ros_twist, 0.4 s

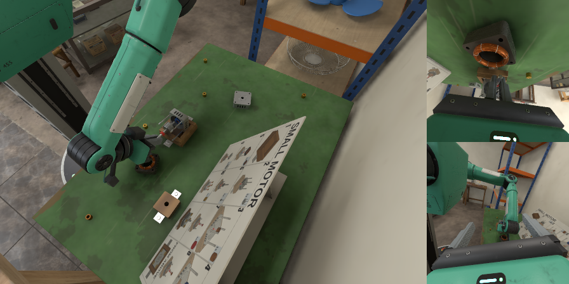R 323 -309 329, 14 99 -7, 90 -10 42, 110. L 470 15 47, 5 70 -71, -100 7 0, 7. Base. Camera 795 -177 617, -27 42 -87, 84 54 0

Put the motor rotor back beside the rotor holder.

right_twist: {linear: {x: 0.000, y: 0.000, z: 0.000}, angular: {x: 0.00, y: 0.00, z: 0.00}}
right_gripper: {position: 0.110}
left_twist: {linear: {x: 0.018, y: -0.070, z: 0.031}, angular: {x: -0.03, y: 0.00, z: 0.00}}
left_gripper: {position: 0.000}
cmd_vel: {linear: {x: 0.000, y: 0.000}, angular: {z: 0.000}}
